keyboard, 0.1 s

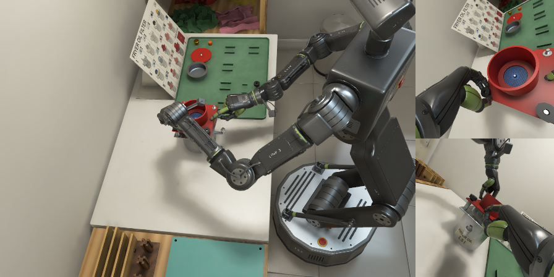R -46 1212 932, -57 82 -11, -80 -58 -13, 0, tips 33 78 94, 29 110 121, 6 40 64, -10 38 58, -22 38 55. L -231 1164 876, 1 100 -1, 49 -1 -87, 24, tips 17 -30 123, 24 -68 125, 5 -69 125, -10 -40 61, -22 -41 55. Base. Camera 2087, -8 82 57, 100 9 0

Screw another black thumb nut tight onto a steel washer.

L> d1 f1 q12 x3
